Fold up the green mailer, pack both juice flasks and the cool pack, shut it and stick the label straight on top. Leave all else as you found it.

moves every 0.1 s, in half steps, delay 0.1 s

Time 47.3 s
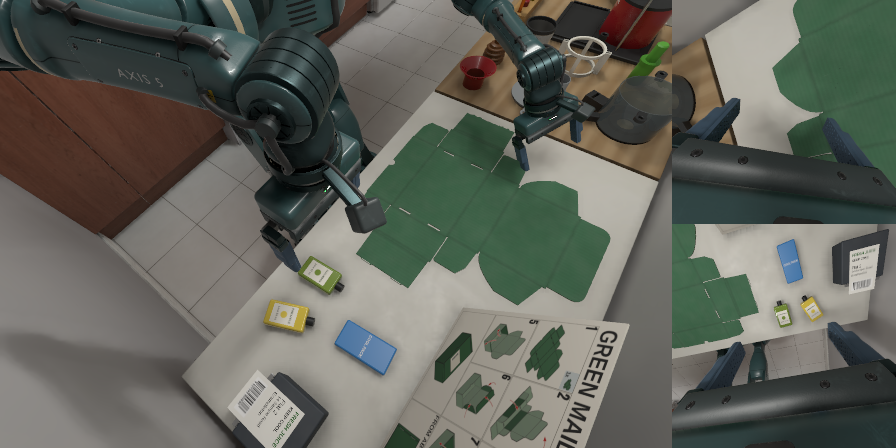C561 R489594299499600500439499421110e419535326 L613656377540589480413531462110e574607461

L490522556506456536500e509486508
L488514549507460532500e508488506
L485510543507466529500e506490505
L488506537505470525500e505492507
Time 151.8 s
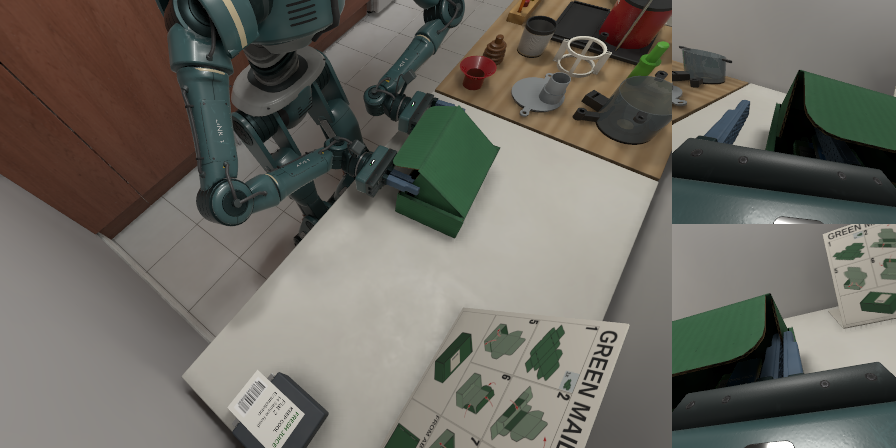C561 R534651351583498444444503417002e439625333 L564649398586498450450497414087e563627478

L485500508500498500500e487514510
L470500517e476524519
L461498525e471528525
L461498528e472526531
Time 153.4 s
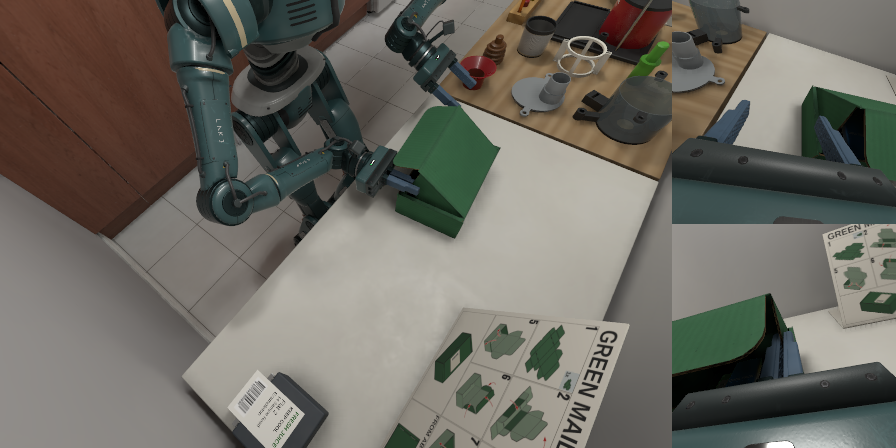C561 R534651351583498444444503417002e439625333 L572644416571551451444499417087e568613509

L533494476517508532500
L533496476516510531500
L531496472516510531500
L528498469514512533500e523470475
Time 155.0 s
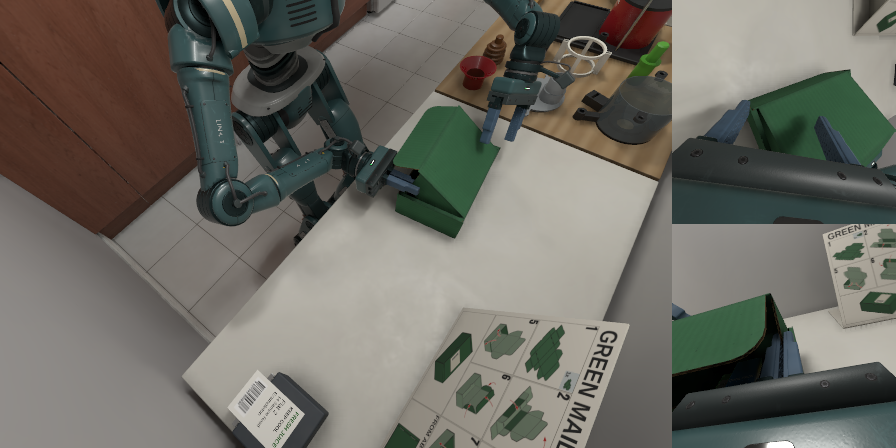C561 R534651351583498444444503417002e439625333 L582647379479583448419455461087e578605481

L477526455496518515500
L477530465496510507500
L478528479
L485518490
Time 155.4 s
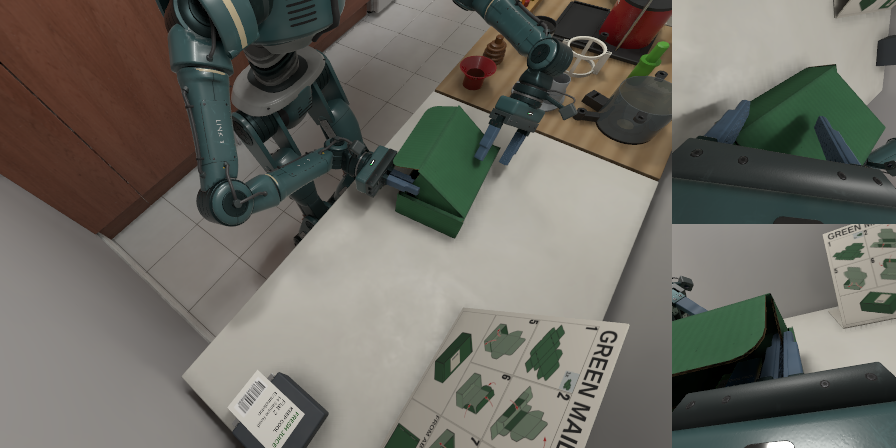C561 R534651351583498444444503417002e439625333 L577652369463578449420445475087e575609469

hold
hold
hold
R500500500500500500540 L496500502
R500500500500500500540 L493500502
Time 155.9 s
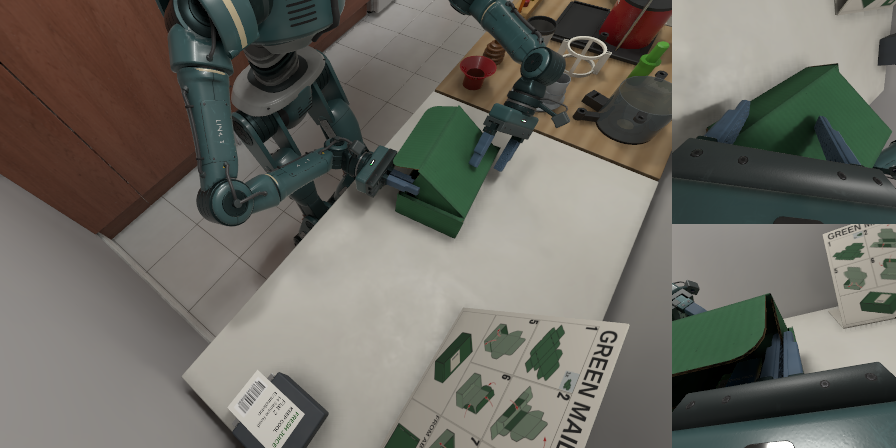C561 R534651351583498444444503417002e439625333 L575654368463578449420445475087e574610468

R493500505500500500540
R485500511500500500534 L499502502
R472500518
R461500522e483500502
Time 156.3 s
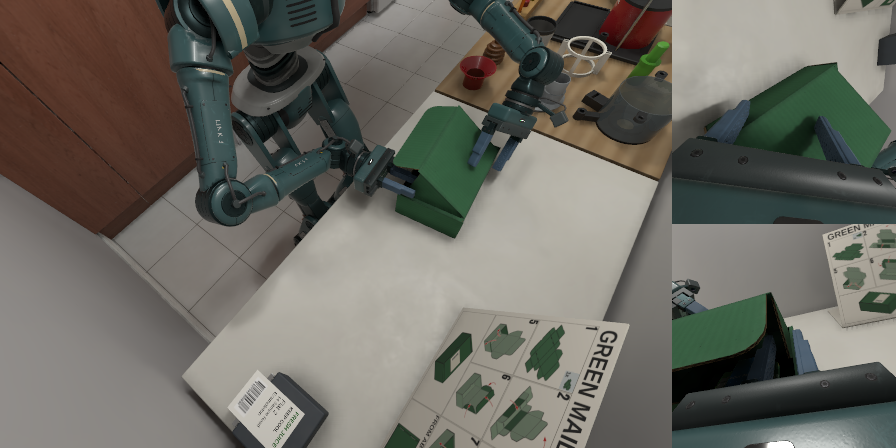C561 R532651352583498444444502417029e438625333 L575654368463578449420445475087e574610469

R457500521
R459498512
R459494490
R460488464502500501500
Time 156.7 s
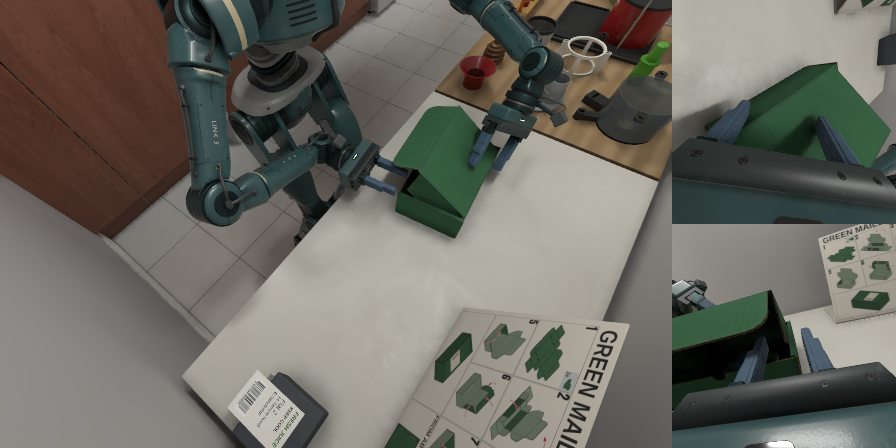C561 R525651356583498444444502417045e433625333 L575654368463577449420445475087e574610469

R468468445507498511500
R480446442509498520500e453420453
R500424469511498525500e475430461
R516414506512498526500e506456474
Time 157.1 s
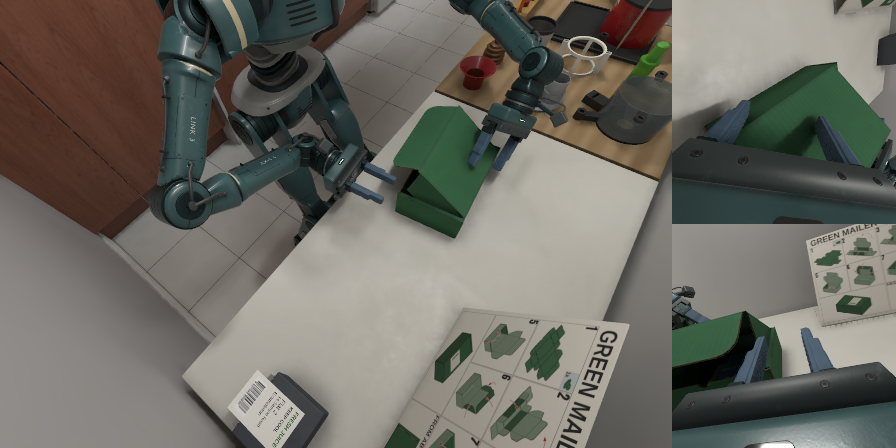C561 R516644346583507445445501416045e422613326 L574654368463577449420445475087e574610469

R529440550514498524500e555502491
R536476582514498524500e598542511
R540500596515498526500e619562531
R540508598515500523500e624564548
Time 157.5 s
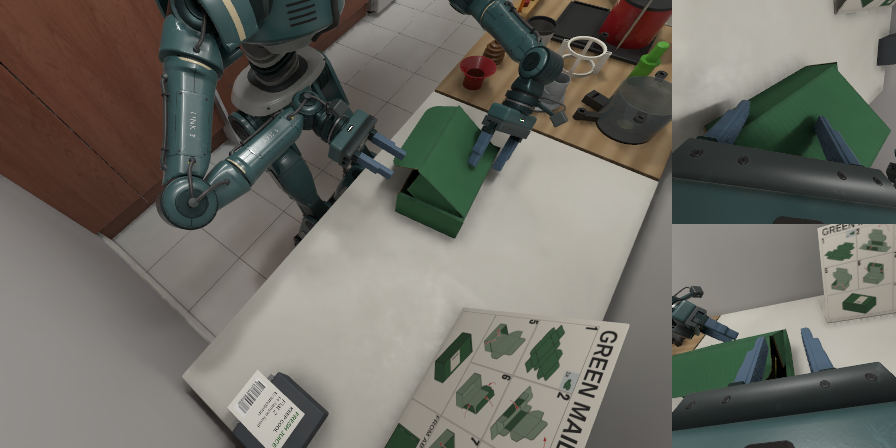C561 R521631352581526448446500416045e433612324 L574654368463577449420445475087e574610469

R539510600515500523500e624558564
R537514593513500521500e609546569
R529526571510500516500
R521538543505500509500
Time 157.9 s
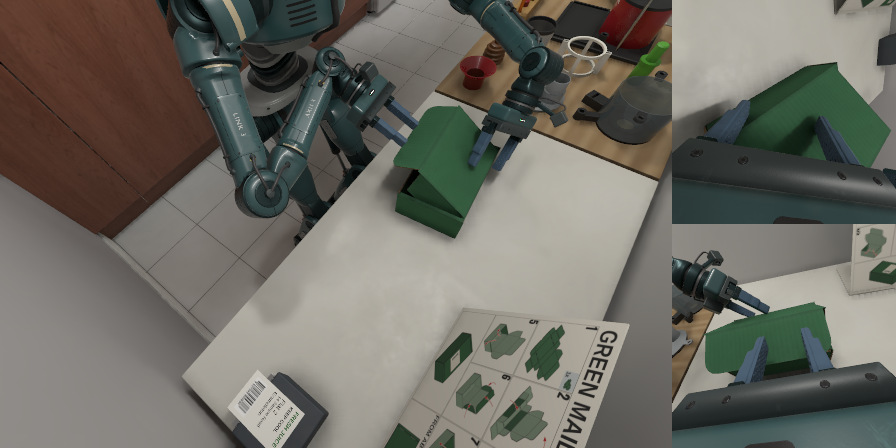C561 R530633374575546452446500416045e459624337 L575654368463577449420445474087e574610469

R518544515500500500500
R519544495495498491500
R525538482493500486500
R531532479492500485500
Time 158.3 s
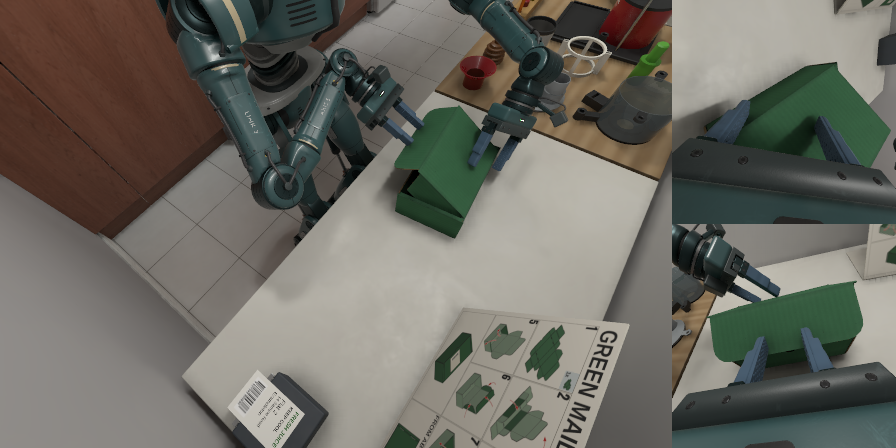C561 R535642381574548453446500416045e461628342 L574654368463577449420445475087e574610469

R533522478490500484500e499494492
R533512478490500484500
R523504485493500489500
hold
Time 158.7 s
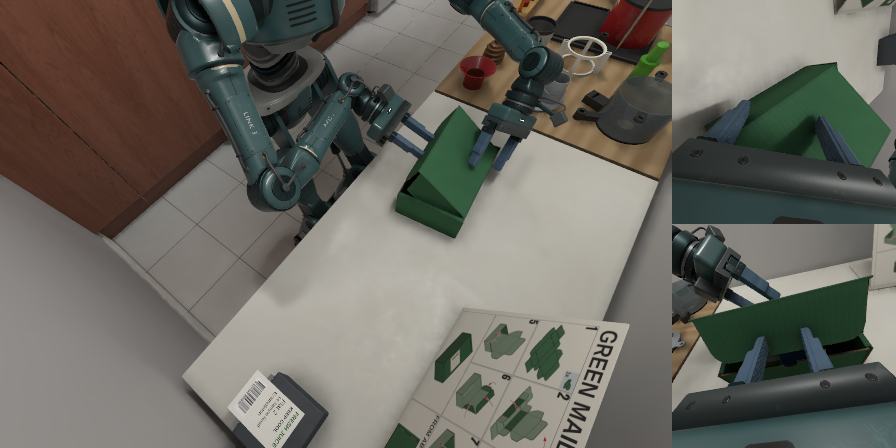C561 R541647378578538450446500416045e460628341 L574654368463577449420445475087e574610469

hold
hold
R504506498 L500510500e501496498
R504514498 L499518502
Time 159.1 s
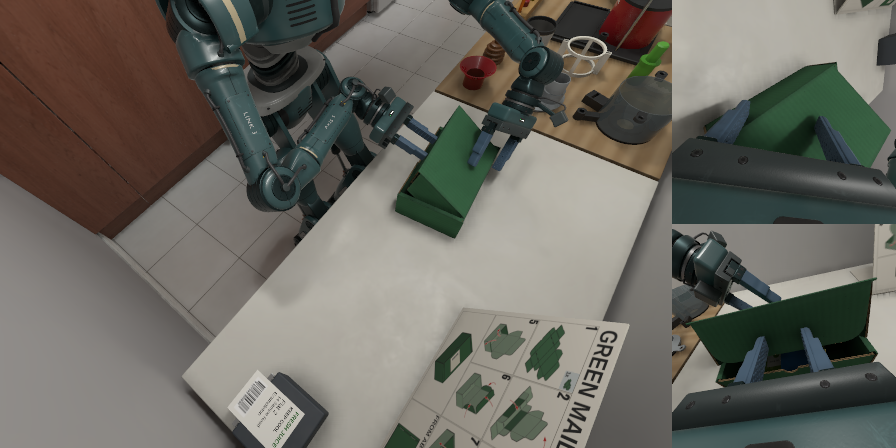C561 R543648377579534449446500416045e460628341 L574654368463577449421445475087e574610469

R500522500 L499522502
R496524502 L496522502
R492522504 L496520502
R491516505 L497522503
